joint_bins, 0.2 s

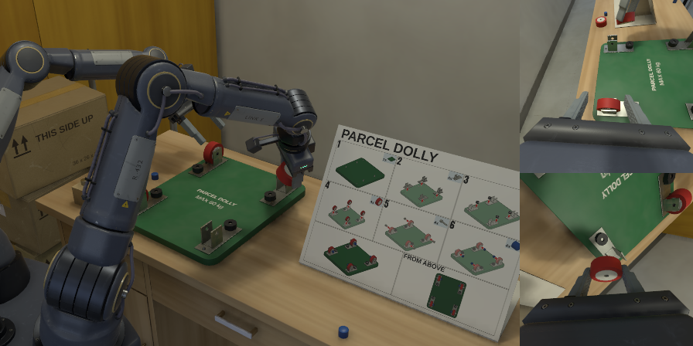R joints -26 37 -52 81 40 56 -3, 598 -250 859, 38 29 -88, 45 77 45, 54. L joints 0 52 14 56 16 63 85, 644 23 865, 11 -72 -68, -99 2 -17, 66. Torso joints 337. Base. Camera -411 -912 1550, 70 52 -50, 59 -81 -2

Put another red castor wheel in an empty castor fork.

125 115 125 141 134 152 165 102 128 128 128 128 128 128 128 154 128 128 128 128
